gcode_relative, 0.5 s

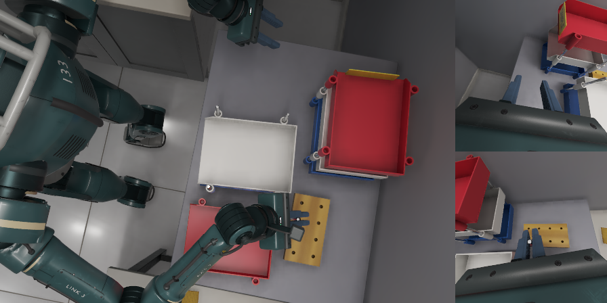R 619 -115 175, 70 16 -70, 21 -98 0, 7. L 486 277 202, 72 2 -69, 4 -100 0, 40. Base. Camera 453 -116 1100, -2 12 -99, 98 19 0

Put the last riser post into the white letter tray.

T1 G91 G1 X-38.5 Y40.5 Z21.7 A0.0 B-0.2 C3.9 S0.0
